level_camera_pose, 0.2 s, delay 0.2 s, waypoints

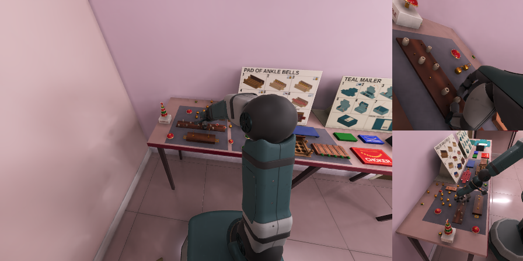R 45 575 608, -2 100 7, -19 -7 98, 8, tips 18 30 106, 18 63 108, 7 43 74. Base. Camera 579, 0 71 70, 100 0 0
R511644402498600507481493598008t500500500i500500500m500500500 B500500500

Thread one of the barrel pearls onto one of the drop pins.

R511644402498600507481493598001t500505500i501492500
